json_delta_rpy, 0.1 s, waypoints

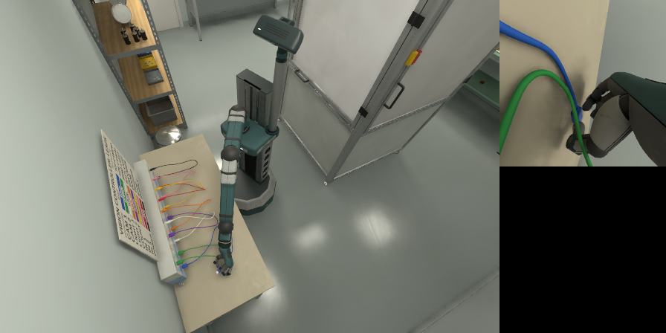R 722 482 10, 77 -9 -64, 11 99 0, 12, tips 17 27 106, 17 66 107, 7 44 74. Base. Camera 758 716 1283, -40 -36 -84, -67 74 1

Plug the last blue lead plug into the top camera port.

{"arm": {"position": {"x": 0.1, "y": 0.3, "z": -6.7}, "rotation": {"roll": 0.3, "pitch": 0.6, "yaw": -0.6}, "grip": 0.14, "thumb": {"thumb_x": 0.2, "thumb_y": -0.8, "thumb_z": 1.0}, "index": {"index_x": 0.2, "index_y": 1.0, "index_z": 0.8}, "middle": {"middle_x": 0.0, "middle_y": 0.0, "middle_z": 0.7}}}
